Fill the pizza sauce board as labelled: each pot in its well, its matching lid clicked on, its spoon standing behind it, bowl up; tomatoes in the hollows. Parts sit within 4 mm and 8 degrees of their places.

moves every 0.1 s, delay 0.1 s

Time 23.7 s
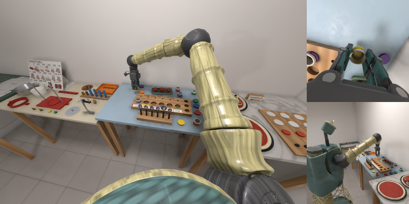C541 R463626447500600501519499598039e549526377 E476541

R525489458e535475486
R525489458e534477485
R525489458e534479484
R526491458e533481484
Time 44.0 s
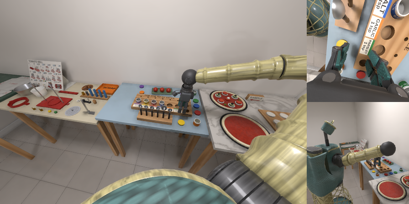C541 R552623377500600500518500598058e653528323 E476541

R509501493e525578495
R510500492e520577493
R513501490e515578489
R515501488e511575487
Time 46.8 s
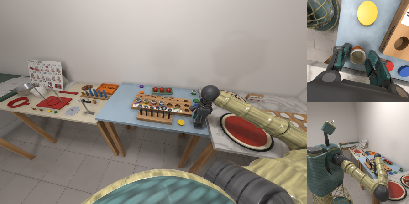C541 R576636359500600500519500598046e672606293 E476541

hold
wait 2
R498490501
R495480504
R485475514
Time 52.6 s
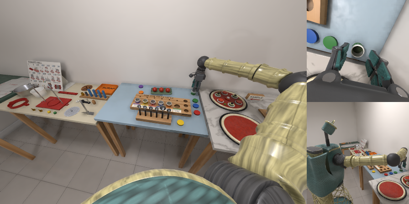C541 R595628445499600500518500598058e647555337 E476541

hold
R496498498
R496498498
R497499498
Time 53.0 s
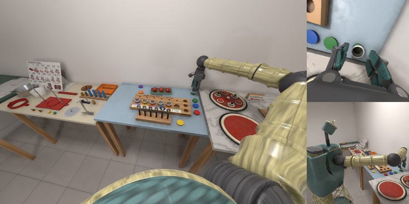C541 R593627444500600500518500598058e646554337 E476541

hold
hold
hold
R502510501
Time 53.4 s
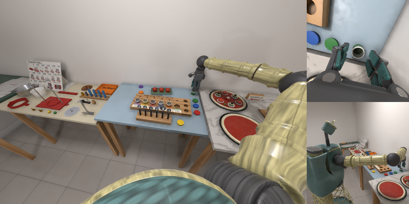C541 R593627444500600500518500598058e648554337 E476541

R503519501
R503523501
R502521500
R502514500
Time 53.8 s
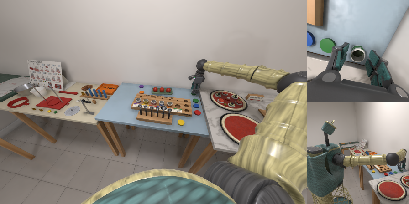C541 R596634446500600500518500598058e649555339 E476541

hold
R500501500
hold
R498499499500500500477
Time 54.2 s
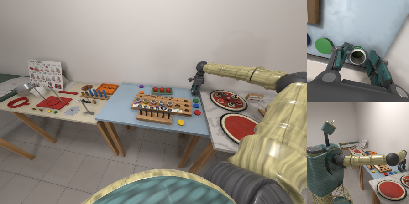C541 R596637446500600500518500598058e649556339 E476541

hold
hold
R498498499
hold
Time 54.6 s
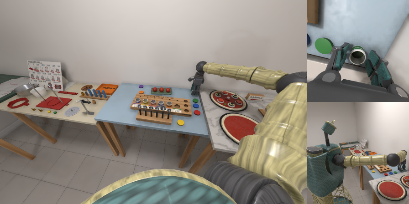C541 R595637445499600500518500598058e647556339 E476541

hold
hold
hold
hold
hold
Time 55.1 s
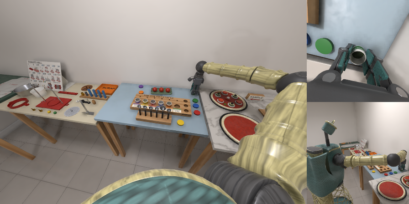C541 R594637445500600500518500598039e647556338 E476541

hold
hold
R501501500
R502502500
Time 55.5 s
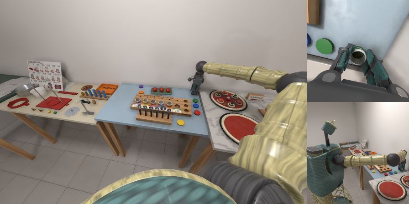C541 R595637445500600500518500598039e647556339 E476541

R502502500
hold
hold
R499492498
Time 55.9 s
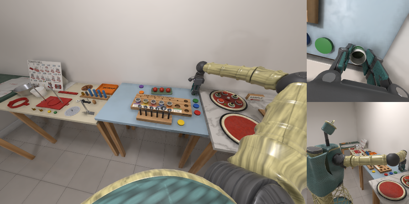C541 R596637446500600500518500598039e648556339 E476541

R496482495
R487476486
R477476476
R469481469e509505490
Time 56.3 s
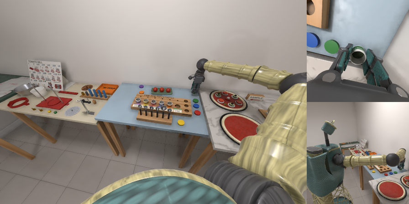C541 R593630442500600500518500598039e650555337 E476541

R464488465
R463495462
R462496461
R462497461
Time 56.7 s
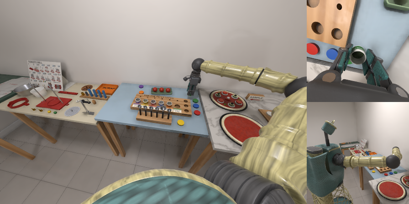C541 R578626426500600501518499598039e653557333 E476541

R462498462
R463499462
R464499463
R466500464e497498503
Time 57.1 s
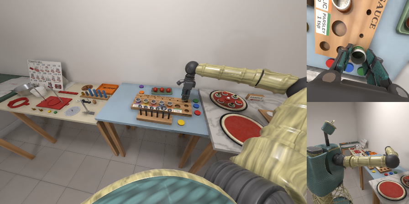C541 R563624410500600501518499598039e655556333 E476541

R470502467e497500504
R478507475e497500504
R485508484e496497504
R491506492
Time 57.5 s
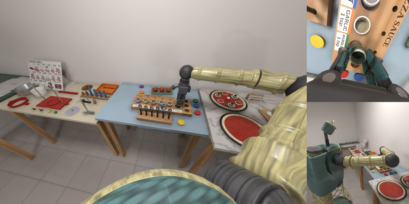C541 R552626398500600500518500598039e654556334 E476541

hold
hold
hold
R498502499
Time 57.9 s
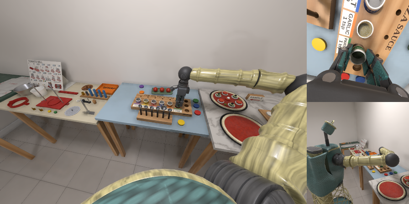C541 R551627397500600500518500598039e653555335 E476541

R497504499
R498506499
R499507499
R499509499
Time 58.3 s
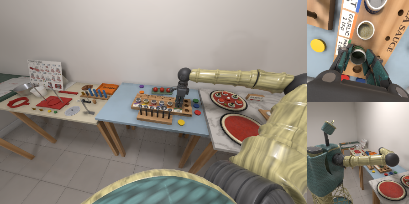C541 R550629397500600500518500598039e652554335 E476541

R499510500
R500508500
R500504499
R500502499
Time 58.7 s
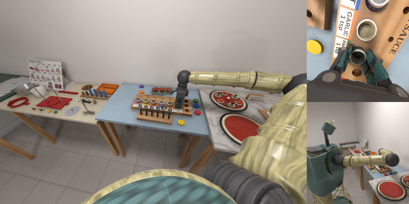C541 R550633397500600500518500598039e652555336 E476541

hold
hold
R499500500500500500519
R499498500
R499493499
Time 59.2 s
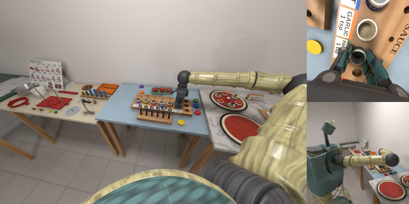C541 R550633397500600500518500598044e652555336 E476541

R499486500
R497478502
R492472507
R482475517
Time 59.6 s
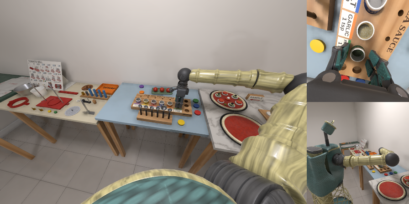C541 R550628397500600500518500598058e652554336 E476541

R472482527500500500497e470473526
R465492534e462473532
R464499536e457475533
R463502537e456479532
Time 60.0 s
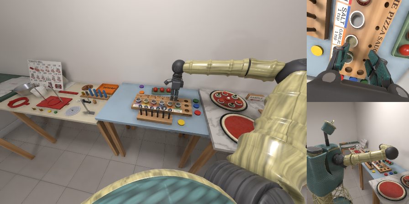C541 R539620408500600499518501598055e640543345 E476541

R463503537e455484531
R463504537e455488529
R463505536e455493527
R463505536e455496526
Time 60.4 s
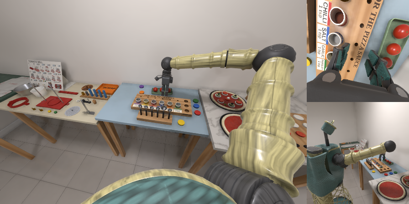C541 R524622424500600499518501598055e621535359 E476541

R464505537e454499525
R464505537e454501523
R464505537e454504521
R464504537e453506520
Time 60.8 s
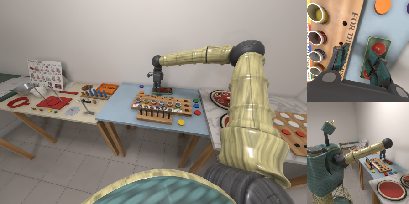C541 R508624440500600499518501598055e600534370 E476541

R464504537e452509519
R464505537e451511517
R464505537e449514516
R464505537e448516514
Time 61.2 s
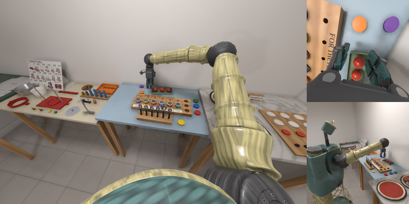C541 R492626456500600499518501598055e579538378 E476541

R465506537e446518512
R466509535e446523510
R469513531e449526508
R480517521e465523505
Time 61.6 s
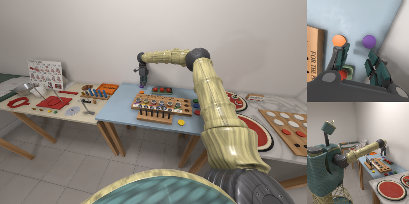C541 R477628471499600499518501598055e555546384 E476541

R490517512
R498511505
hold
hold
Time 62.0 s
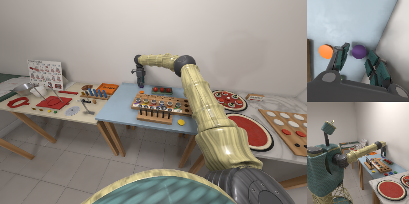C541 R470634478499600499518501598055e544554385 E476541

hold
hold
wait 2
R501499500
hold
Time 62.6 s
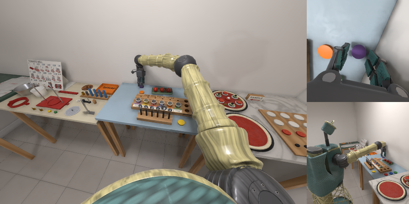C541 R471635478499600500518500598055e545554385 E476541

hold
hold
R499505501500500499500
R498510502
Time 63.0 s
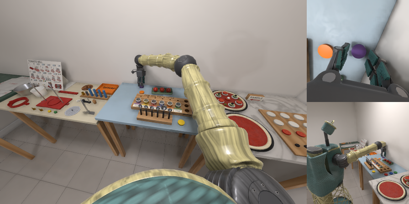C541 R471635478499600500518500598055e545554385 E476541

R498515502
R499514501
R500508500
R500503499
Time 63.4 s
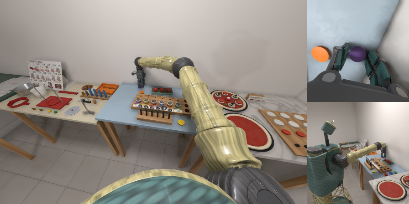C541 R471640479500600500518500598055e542557385 E476541

hold
hold
R500500500500501500479
hold
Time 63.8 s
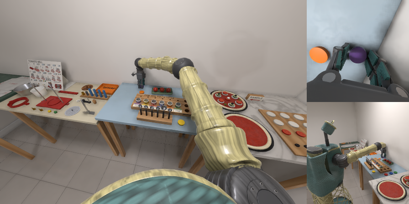C541 R471641479500600500518500598055e542557386 E476541

hold
hold
hold
hold
R499491497
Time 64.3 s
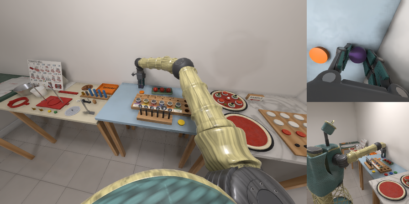C541 R471641479500600500519500598045e542557386 E476541

R499482492
R500476478e522477497
R501478464e533472495
R501483455e536471493
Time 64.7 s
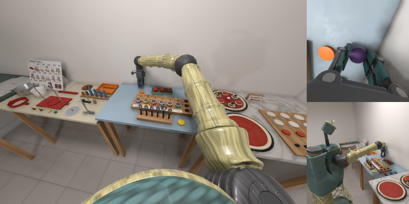C541 R471635474500600500519500598045e547551385 E476541

R500488451e533473492
R499491449e530477492
R500491449e527478491
R500490449e525479490
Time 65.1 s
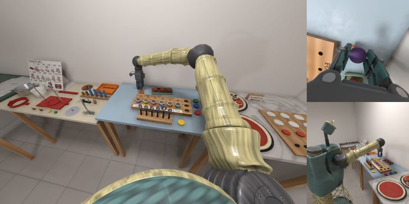C541 R471630454500600501519499598045e562540381 E476541

R500490449e523481490
R500491449e521484491
R500492449e519484491
R500492450e516484491
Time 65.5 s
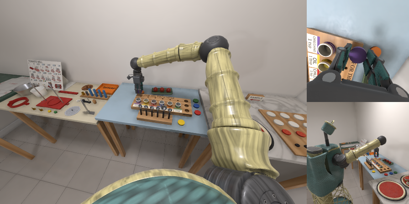C541 R471626433500600501519499598045e572531377 E476541

R500494454e513487492
R499500466
R499505479
R500506490
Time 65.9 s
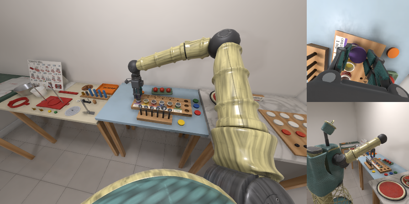C541 R471624414500600501519499598045e577525374 E476541

hold
hold
hold
R499504500
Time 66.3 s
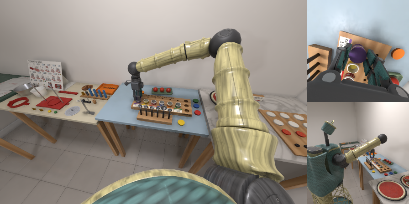C541 R472625411500600500519500598045e577525374 E476541

R499507500
R500509500
R500508500
R499508500
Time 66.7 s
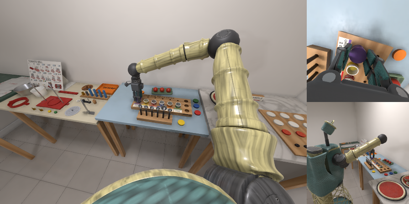C541 R472628411501600500519500598045e577526374 E476541

R499509500
R499511499e500507503
R500514500
R500515500500499500500
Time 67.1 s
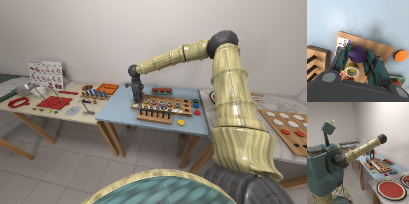C541 R471630412500600500519500598045e576527376 E476541

R500513500
R500506500
R500498500
R500492500
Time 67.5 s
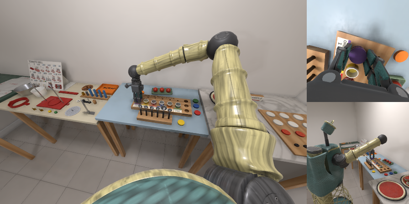C541 R471630412500600501518499598045e577527375 E476541

R499488500
R499490499
hold
hold
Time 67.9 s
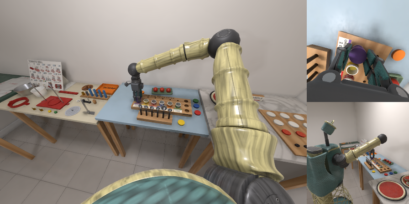C541 R471627412500600500518499598045e577525374 E476541

hold
hold
R500505499
R500510500e500507503
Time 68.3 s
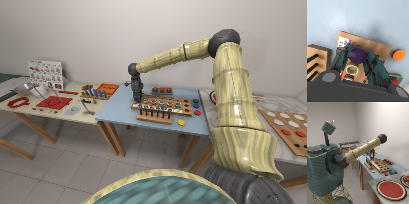C541 R471627411500600500518500598045e577525374 E476541

R500509500
R500504500500500500517
hold
R499498499
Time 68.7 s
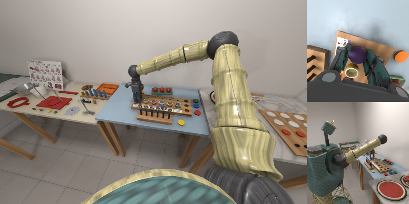C541 R471630411500600500518500598049e577527375 E476541

R500492500
R501485500
R503472497
R508462494e516485489
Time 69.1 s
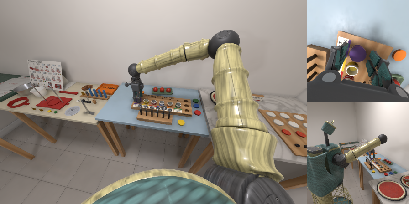C541 R472627411500600500518500598062e577526374 E476541

R519458488e528485485
R530462481e538487482
R538470476e545490479
R543478473e549495478
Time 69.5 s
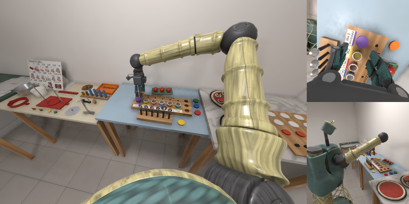C541 R479611407500600501518499598062e589519368 E476541

R545485471e551501477
R547490470e552506476
R548495470
R548497470
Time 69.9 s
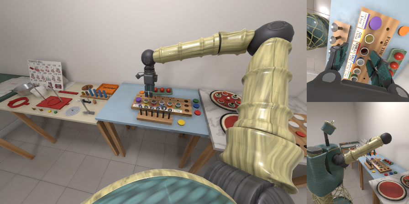C541 R499603395500600501518499598062e611519358 E476541

R547500470499500500500e551521473
R547502470e552529472
R548506470e550533470
R547510471e547539470
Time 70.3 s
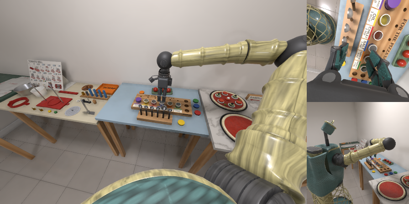C541 R519603382499600501518499598062e633528346 E476541

R545516471e545546470
R543522473e541553470
R539531475
R533539479
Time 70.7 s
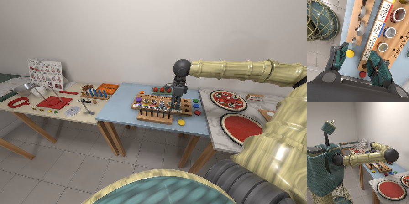C541 R539609370499600501518499598062e654548332 E476541

R525545484
R516547489
R508539494
R503527497
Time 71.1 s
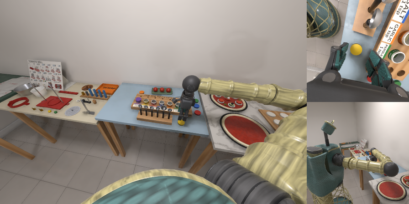C541 R550627363499600500518500598062e663570322 E476541

R500514498
hold
hold
R500499500
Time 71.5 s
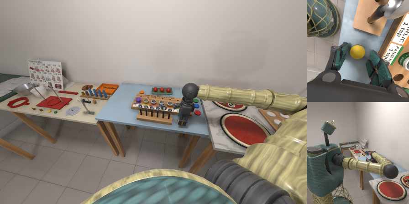C541 R551635362500600500518500598062e664572321 E476541

R500500500
R500506499
R500511499
R499513499
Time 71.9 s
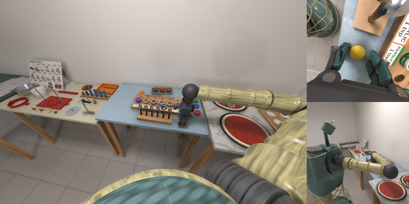C541 R551637362500600500518500598062e664572321 E476541

R499512500
R500508500
R500503500
hold
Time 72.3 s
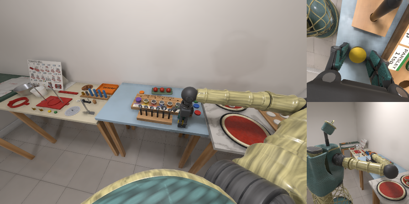C541 R551641362500600500518500598062e664572321 E476541

R499500499500500500472
hold
hold
hold
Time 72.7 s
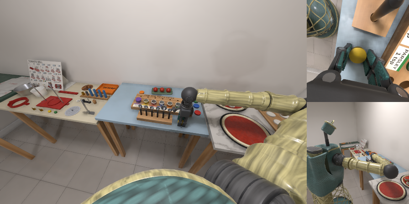C541 R551641362500600500518500598045e664572321 E476541

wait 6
R499498500
R499493500e499493501
R499487500e499486501
R499481499e500481500
